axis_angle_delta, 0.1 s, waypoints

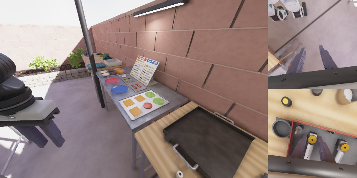R 137 -614 914, 0 0 -100, -82 -58 0, 37. L 330 270 1065, 0 0 -100, 0 100 0, 47. Base. Camera 160 -3 1376, 85 -3 -52, -3 -100 0

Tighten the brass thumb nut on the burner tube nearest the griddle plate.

right position: 0.0 -0.1 0.0; rotation: -0.21 0.05 0.98 0.1
left position: 0.1 -0.1 0.0; rotation: 0.62 -0.66 -0.42 0.1
base: 0.0 0.0 0.0
